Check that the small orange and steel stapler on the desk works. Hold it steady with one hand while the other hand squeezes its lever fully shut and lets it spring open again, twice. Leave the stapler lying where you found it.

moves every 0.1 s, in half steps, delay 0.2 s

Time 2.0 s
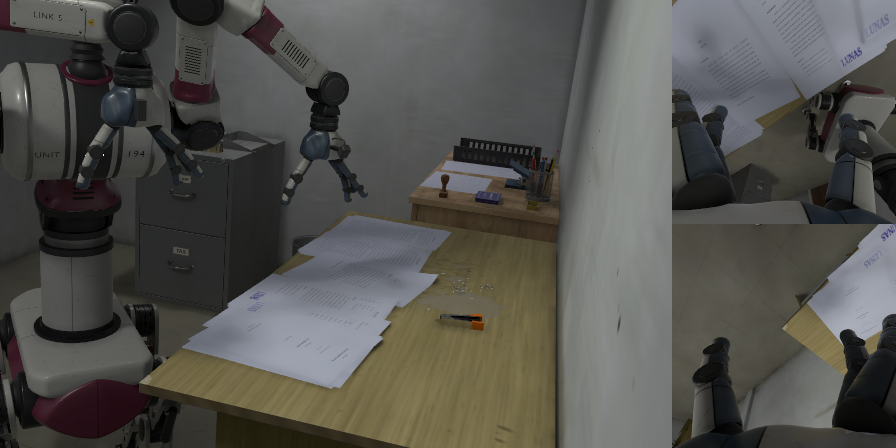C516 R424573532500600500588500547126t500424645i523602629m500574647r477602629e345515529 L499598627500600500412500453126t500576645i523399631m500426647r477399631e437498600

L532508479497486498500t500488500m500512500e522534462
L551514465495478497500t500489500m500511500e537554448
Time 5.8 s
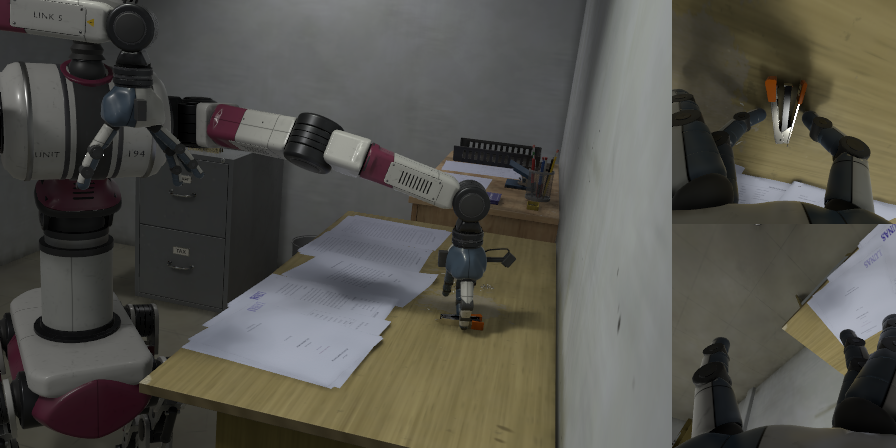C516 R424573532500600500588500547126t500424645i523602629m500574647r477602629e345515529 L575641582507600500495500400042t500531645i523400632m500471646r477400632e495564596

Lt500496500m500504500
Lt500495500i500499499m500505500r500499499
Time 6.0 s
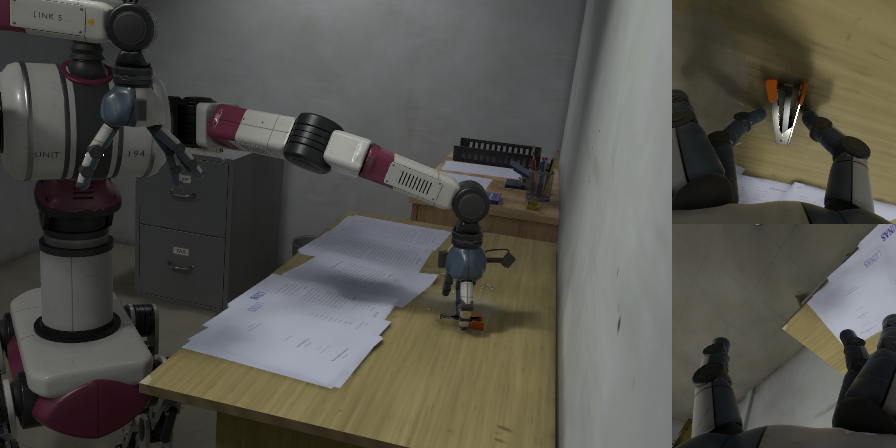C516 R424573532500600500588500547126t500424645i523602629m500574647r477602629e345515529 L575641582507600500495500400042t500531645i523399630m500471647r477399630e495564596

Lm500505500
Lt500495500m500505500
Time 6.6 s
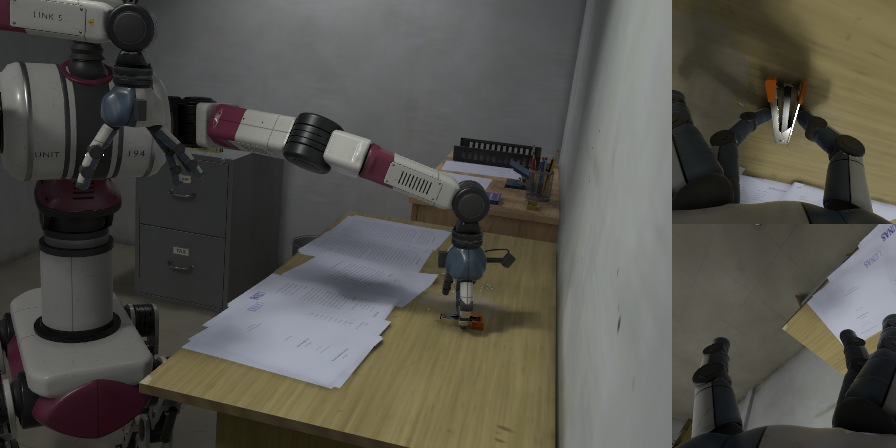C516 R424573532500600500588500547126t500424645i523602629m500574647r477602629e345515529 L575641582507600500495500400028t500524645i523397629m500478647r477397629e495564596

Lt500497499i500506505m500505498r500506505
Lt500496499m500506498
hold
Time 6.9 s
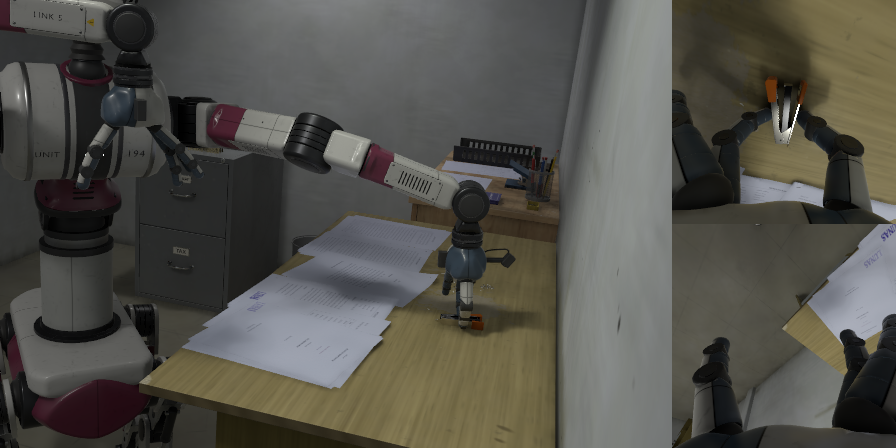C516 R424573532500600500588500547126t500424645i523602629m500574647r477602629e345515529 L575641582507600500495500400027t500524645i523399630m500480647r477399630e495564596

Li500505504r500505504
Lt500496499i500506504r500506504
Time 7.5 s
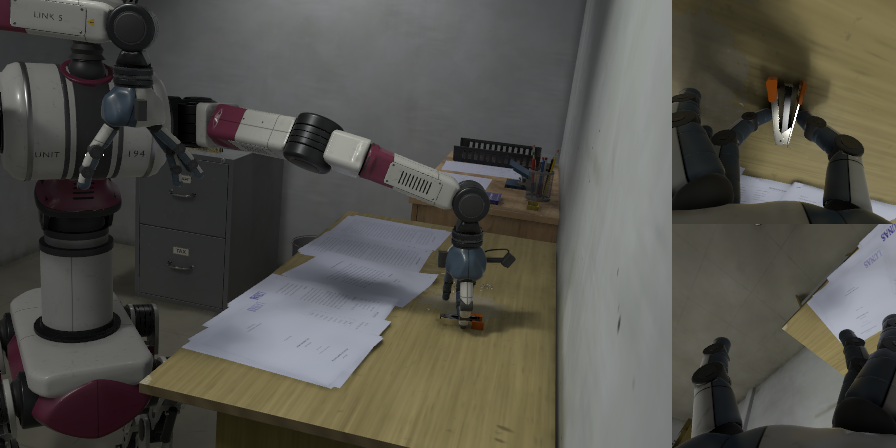C516 R425573533500600500588500547126t500427645i523602629m500571647r477602629e345515529 L575641582507600500495500400026t500524645i523408637m500480647r477408637e495564596

R530516509515522506500t500508499m500490499 L487448498500524497500e475460477
R535518510518524506500t500507500m500489500 L478444497499538494500
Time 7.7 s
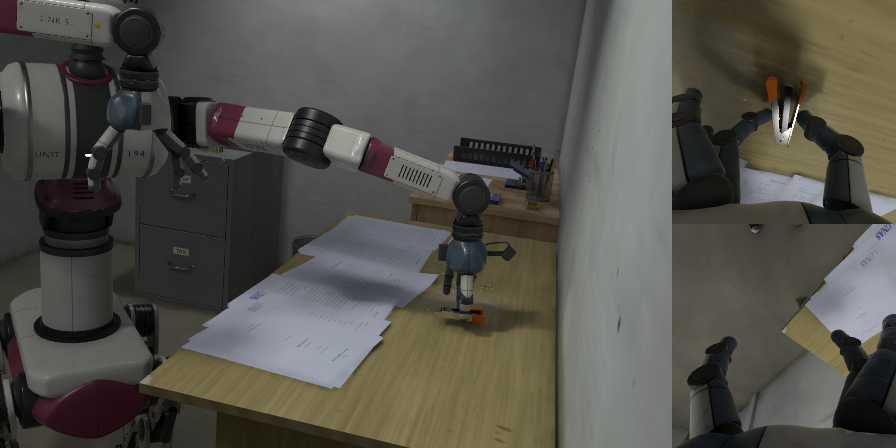C516 R427574533498600504591500542109t500435645i523602629m500562647r477602629e348516529 L575636582507600499493500400026t500524645i523409637m500480647r477409637e494561595

R539522511520526507500t500506500m500488500 L470442498499546494500
R541524512523530506500t500506500m500487500 L453444496497552493500
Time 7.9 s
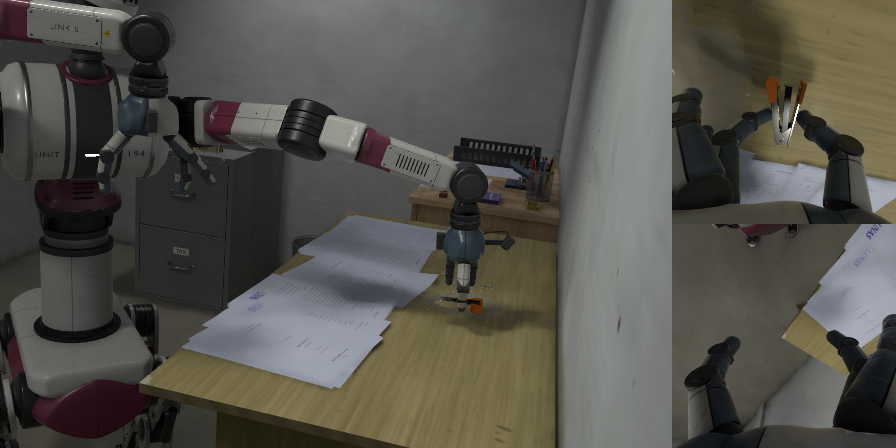C516 R430576534496599511594500534099t500439645i523602629m500556646r477602629e352518530 L573631582509600498482500402026t500524645i523409637m500480647r477409637e492557593

R544526514524532505500t500507500m500488500 L442450496497556493500
R546526515526532501500t500508500m500495500 L433460494497558493500e439430479
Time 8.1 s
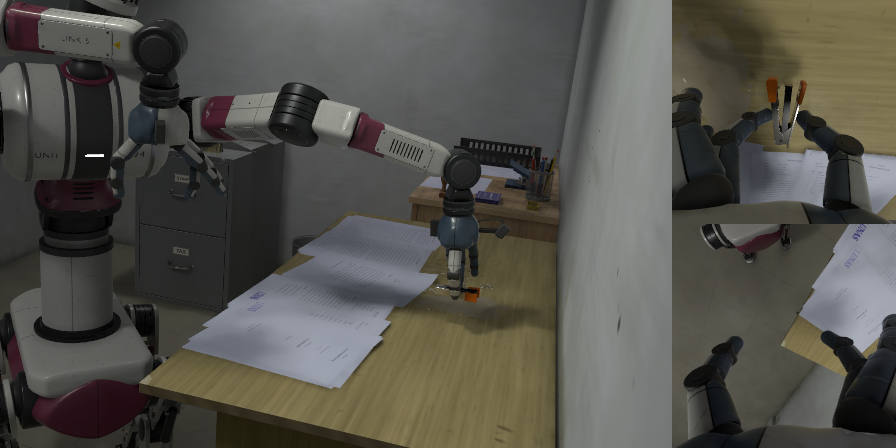C516 R435578536495598519597501524089t500443645i523602629m500549647r477602629e357521530 L569624581511599495465500406026t500524645i523409637m500480647r477409637e487550590

R546526515526534501500t500509500m500495500 L431470493497558493500e442436486
R544528517526534498500t500509500 L429476494496558495500e446440493
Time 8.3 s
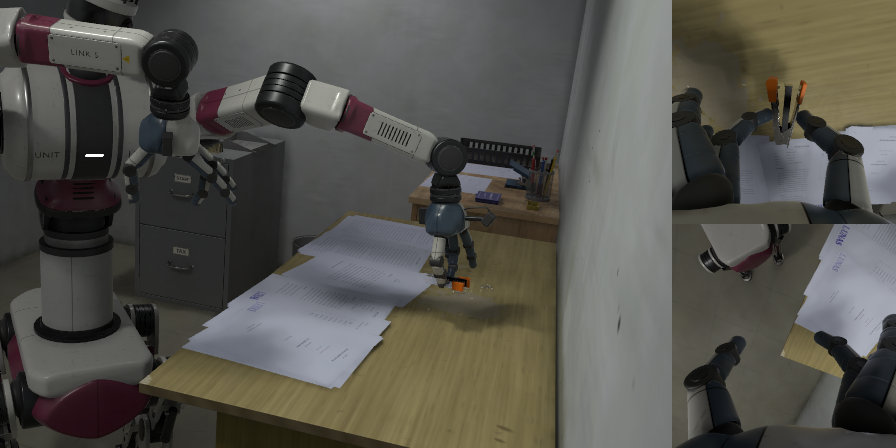C516 R439581538496596528599501512078t500446645i523602629m500542646r477602629e362525530 L563619581513599491446500416026t500524645i523409637m500480647r477409637e481541587

R544528517524534497500t500510500 L426480494493558495500
R542526517525534496500t500500499m500496500 L423486495492558497500
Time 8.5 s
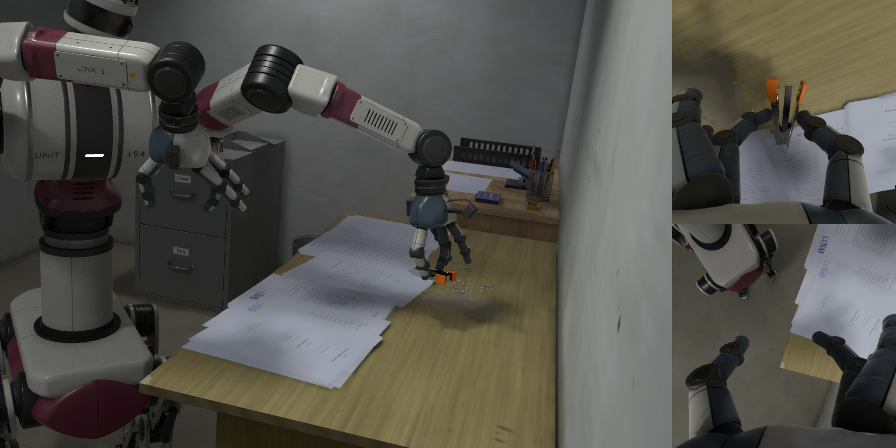C516 R445584539499593538600501500072t500451645i523602629m500540647r477602629e365529529 L555617580513598487429500429026t500524645i523409637m500480647r477409637e474534585

R542528517526532494500t500507500i500498502m500484498r500498502 L425490496494558498500
R542528517526532491500t500503500i500501500m500500501r500501500e495542477 L426492494494558498500e468454517
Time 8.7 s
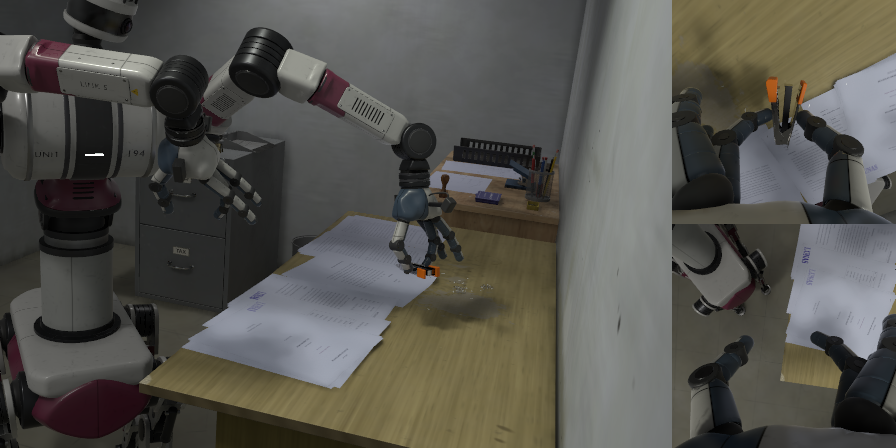C516 R449587542505589546599500487065t500456645i523602629m500539646r477602629e367533529 L547615579512598482416500446026t500524645i523409637m500480647r477409637e469527585

R542528520526534491500t500508499i500499501m500493499r500499501 L424494493493558500500e475460519
R541528522524534490500t500502500i500501500m500508501r500501500 L424496493493558500500e477458523
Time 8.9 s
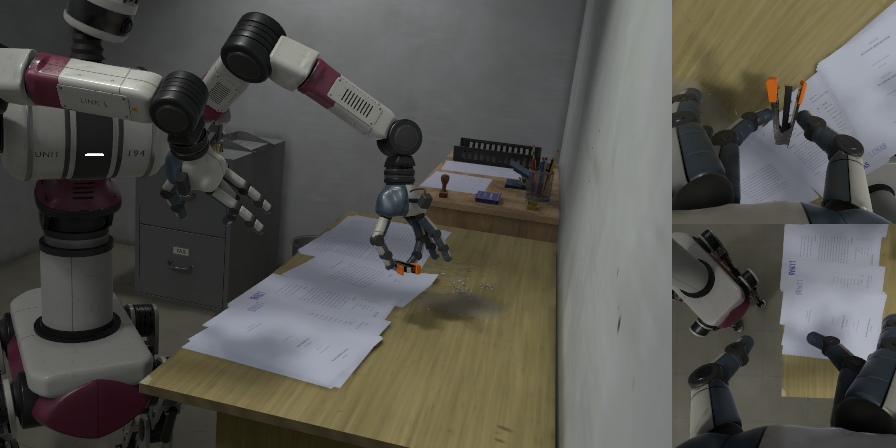C516 R454590544513584553597500476057t500457645i523602630m500531646r477602630e368537527 L539614578509597477406500465026t500524645i523409637m500480647r477409637e465521587

R540526523524534487500 L426496494492558501500e484464523
R537528524522534486500 L426498494490558503500
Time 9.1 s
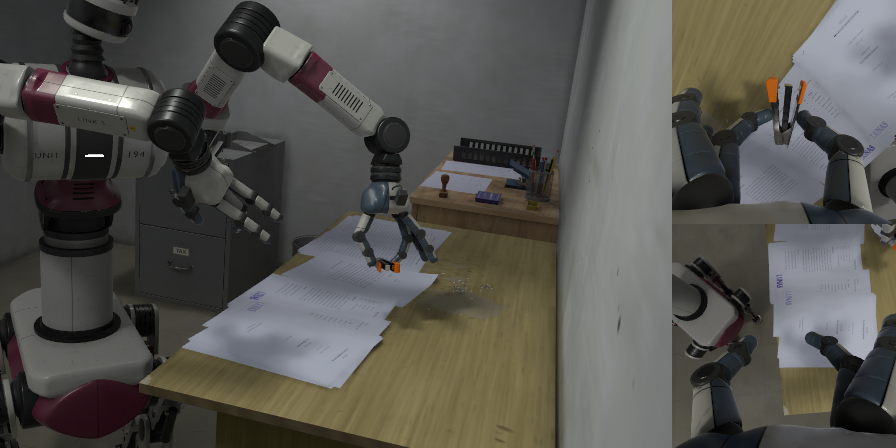C516 R459593546522578559593501464054t500460645i523602630m500532646r477602630e368542525 L531613577504596473401501486026t500523645i523409637m500480647r477409637e461516589

R537530524523534485500m500503500 L424498493490558503500
R536530525522534483500 L426498494492558504500
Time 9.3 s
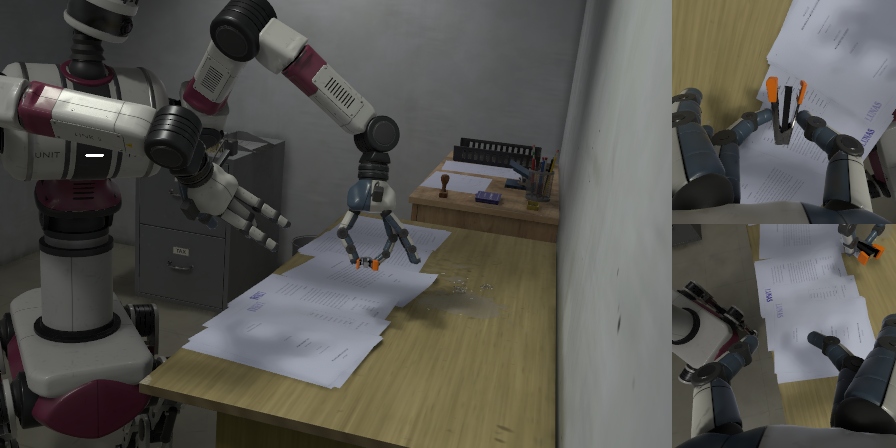C516 R463595549533572562588500453059t500460645i523602629m500537647r477602629e366545523 L522613577498595470400501507026t500523645i523409637m500480647r477409637e459512591

R534528524519532484500 L429498494494556505500
R531526525516528484500 L434500493494552505500e490486510
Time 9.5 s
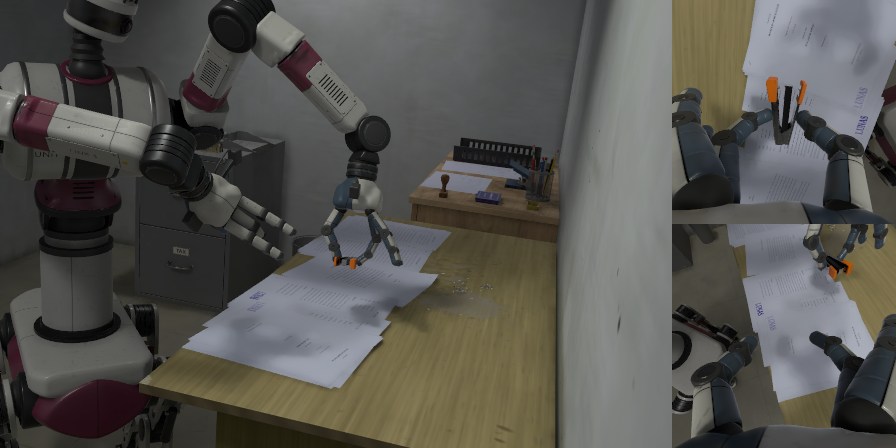C516 R468598551544564563582500442060t500460645i523603629m500538647r477603629e364548521 L514613576491594468404501528026t500523645i523409637m500480647r477409637e458509594

R530524526513524485500 L440500494495546504500e489492505
R531524525507514490500 L450500494495538504500e492494504
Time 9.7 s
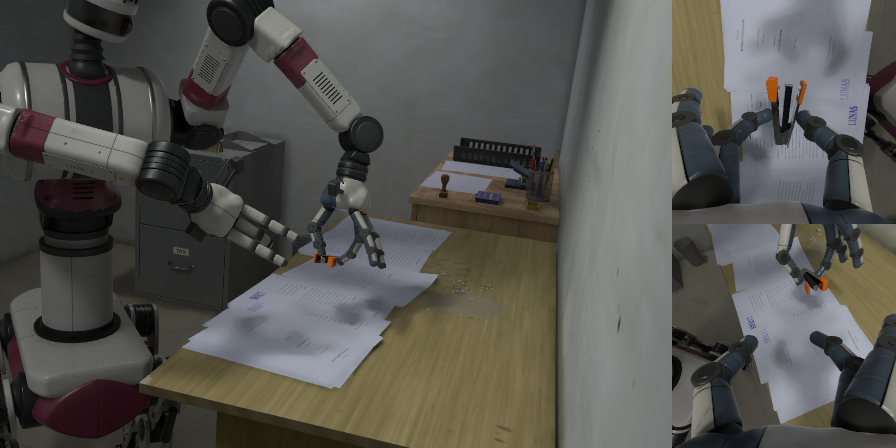C516 R471601554554558561575500433061t500460645i523603629m500538647r477603629e362552519 L506612575483593468412500547026t500523645i523409637m500480647r477409637e457506596

R530524526 L459498496497532505500
R529522525 L471500496498524503500
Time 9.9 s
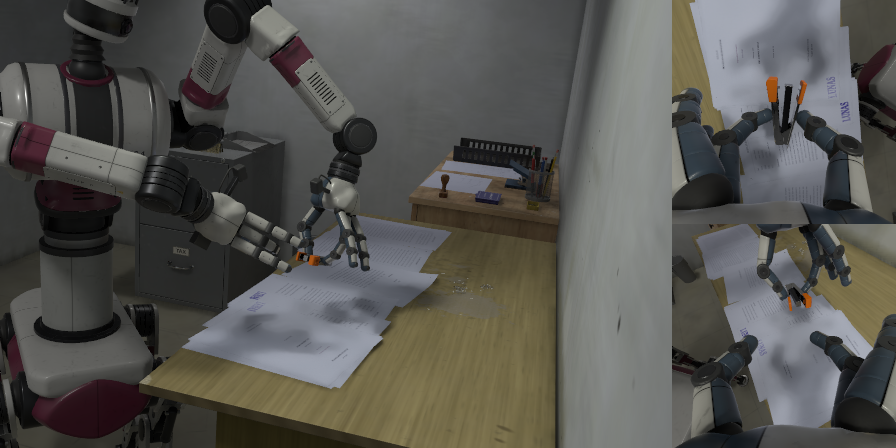C516 R475604556562552559569500428061t500460645i523603629m500538647r477603629e361555518 L500613575477593470421500561026t500523645i523409637m500480647r477409637e455505597

R523518519 L480500498498516503500
R517514514 L488500499499508502500
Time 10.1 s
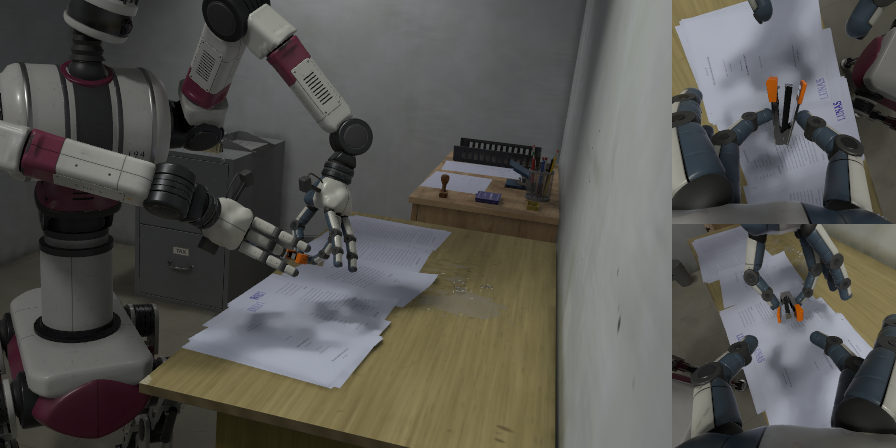C516 R478606559562552559569500427061t500460645i523603629m500538647r477603629e364558519 L496612574473592471428500569026t500523645i523409637m500480647r477409637e455504597

R510508510
R505504506
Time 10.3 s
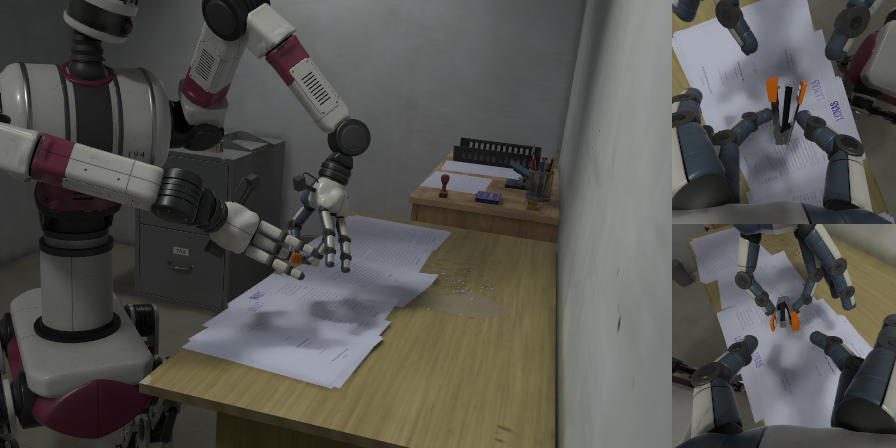C516 R480608561562552559569500427061t500460645i523603629m500538647r477603629e367559520 L494612574471591472431500573026t500523645i523409637m500480647r477409637e454504598

hold
hold
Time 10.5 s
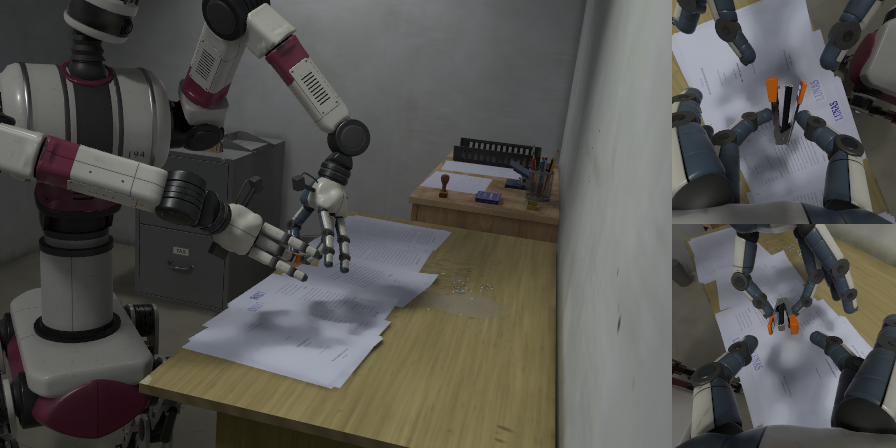C516 R481609562562552559569500427061t500460645i523603629m500538647r477603629e368560521 L494613574471591472432500573026t500523645i523409637m500480647r477409637e454504598

hold
R510502507500500503500t500505500m500495500 Lt500496499i500501501r500501501
R517506514499498504500 Li500502501r500502501
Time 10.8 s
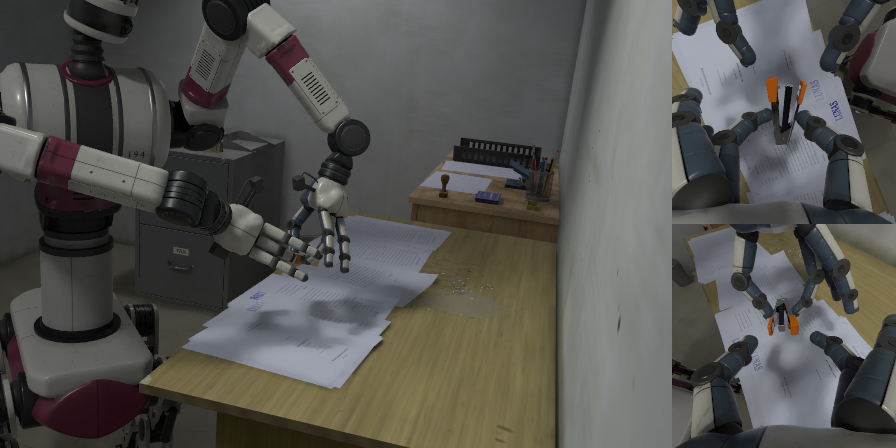C516 R482609562562552559569500427061t500460645i523603629m500538647r477603629e368560521 L494613574471591472432500573026t500523645i523409637m500480647r477409637e454504598

R520506517498498503500t500505500m500495500 Lt500495499i500502502r500502502
R515504513t500501500m500498500
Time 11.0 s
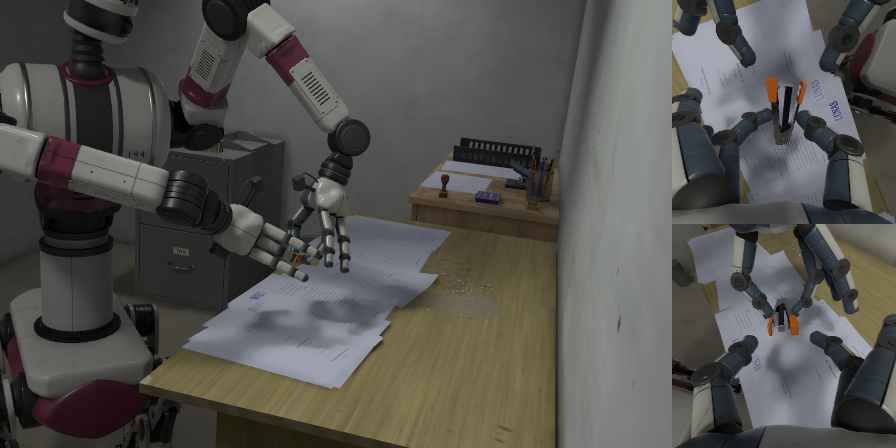C516 R482609563562552559569500427059t500460645i523603629m500538647r477603629e369560522 L494613574471591472431500573026t500523645i523409637m500480647r477409637e454504598

R509502509499498502500t500504499i500497503m500493499r500497503
R503502502t500503500i500501500m500498500r500501500
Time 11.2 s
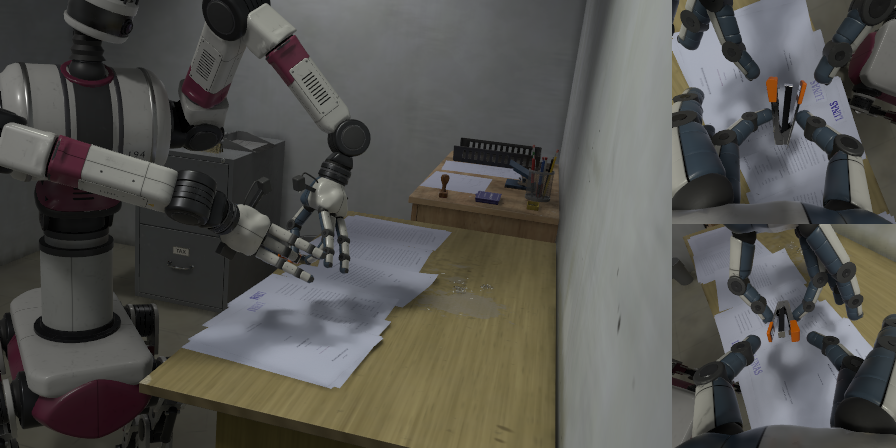C516 R484610565561553559569501428053t500463645i523603629m500534647r477603629e372560524 L494613574471591472431500573026t500523645i523410638m500480647r477410638e454504598

Rt500504499i500499501m500495499r500499501
Rt500503500i500501499m500497500r500501499
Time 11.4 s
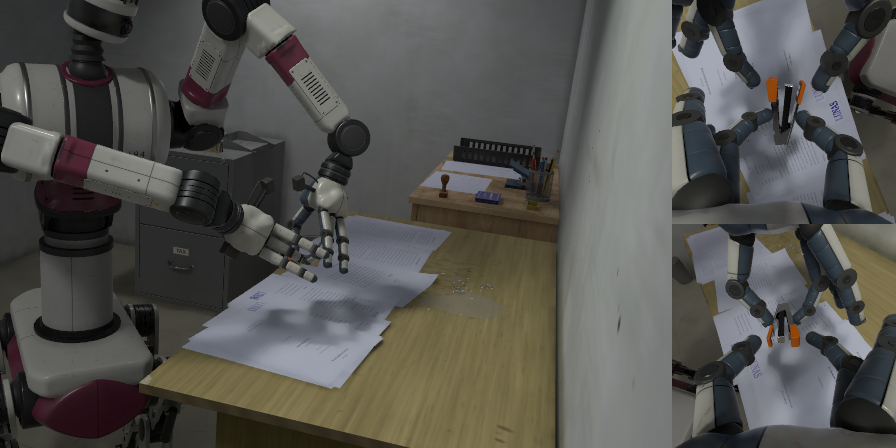C516 R485610566560554559570501428050t500464645i523602629m500532647r477602629e373560525 L494613574471591472431500573025t500522645i523410639m500480647r477410639e454504598

Rt500505500m500495500
Rm500496500
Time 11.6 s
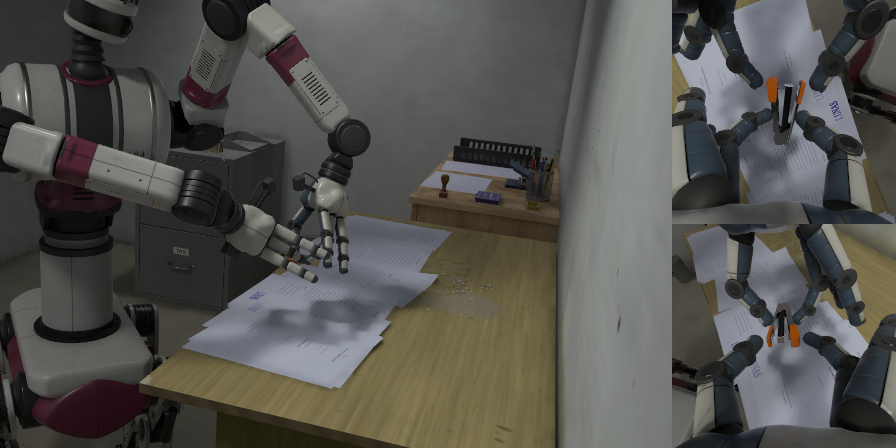C516 R486610565560554559570501429046t500466645i523602630m500530646r477602630e374560525 L494613574471591472431500573025t500522645i523411639m500480647r477411639e454504598

Rt500504500m500496500
Rt500505500m500495500
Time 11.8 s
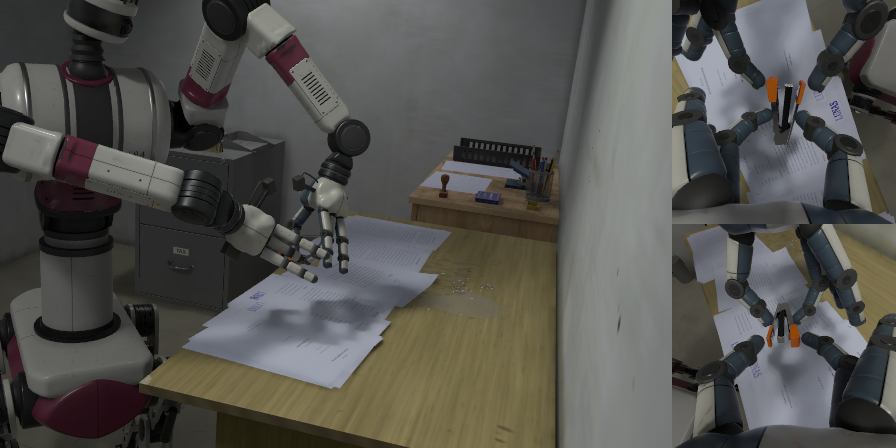C516 R486610566560554559570501429041t500468645i523601630m500528646r477601630e374560525 L494613574471591472431500573025t500522645i523411639m500480647r477411639e454504598

Rt500501500m500501500
Rt500502500i500500499m500496499r500500499
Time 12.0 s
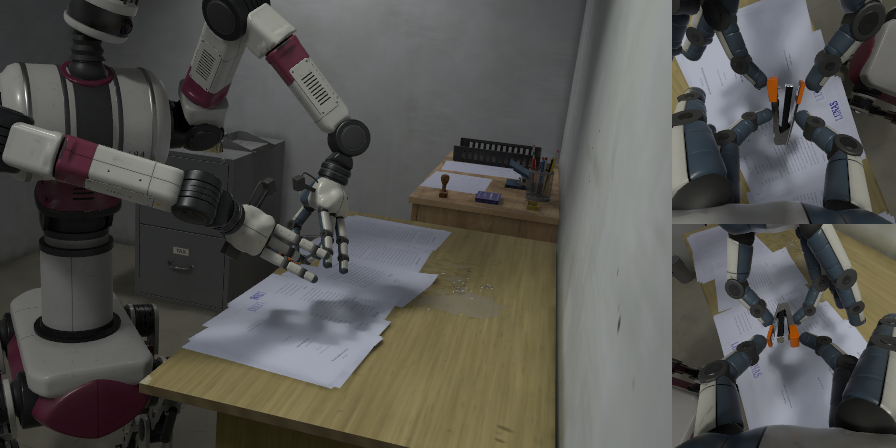C516 R486610565560554559570501429037t500471645i523601630m500526646r477601630e374560525 L494613574471591472431500573025t500522645i523411639m500480647r477411639e454504598

Rt500502499i500498502m500495498r500498502 Lm500506498
Rt500503499i500496503m500493498r500496503
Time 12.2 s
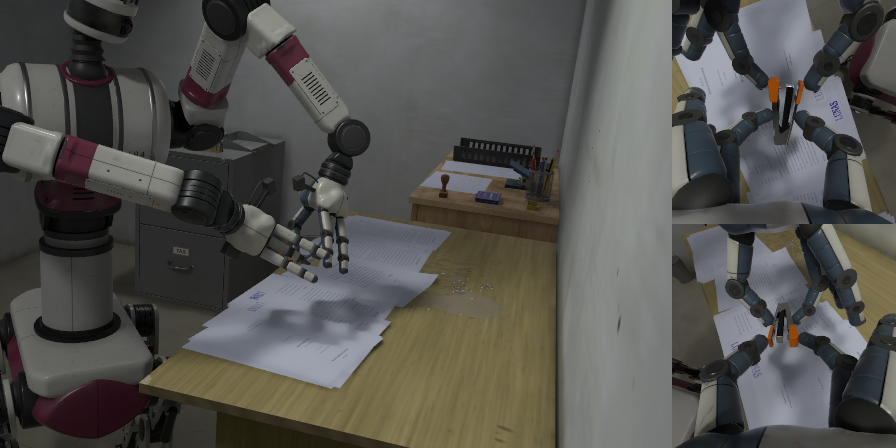C516 R486610565560554559570501429035t500472645i523601630m500525647r477601630e374560525 L494613574471591472431500573024t500522645i523411639m500480647r477411639e454504598

Rt500504499i500497502m500495499r500497502
Ri500497502r500497502
